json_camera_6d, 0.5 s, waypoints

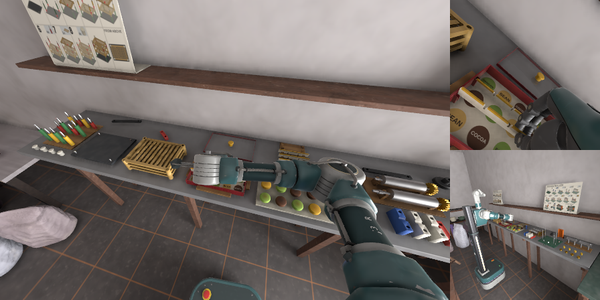R -31 92 598, 4 64 77, 19 -76 62, 0, tips 16 40 124, 23 53 125, 6 52 125, -10 43 56, -22 42 51. Base. Head 9 46. Camera 542, 0 -70 -72
{"arm": {"position": [-0.031, 0.092, 0.598], "rotation": [-0.981, -0.120, 0.155, 0.192, -0.758, 0.623], "gripper": 0.000, "thumb": [0.016, 0.040, 0.124], "index": [0.023, 0.053, 0.125], "middle": [0.006, 0.052, 0.125], "ring": [-0.010, 0.043, 0.056], "little": [-0.022, 0.042, 0.051]}, "base": [0.000, 0.000, 0.000], "head": [0.149, 0.798]}

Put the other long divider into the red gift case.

{"arm": {"position": [-0.032, 0.094, 0.601], "rotation": [-0.981, -0.136, 0.139, 0.194, -0.760, 0.620], "gripper": 0.000, "thumb": [0.016, 0.049, 0.121], "index": [0.022, 0.048, 0.123], "middle": [0.006, 0.046, 0.122], "ring": [-0.011, 0.043, 0.056], "little": [-0.022, 0.042, 0.051]}, "base": [0.000, 0.000, 0.000], "head": [0.148, 0.798]}
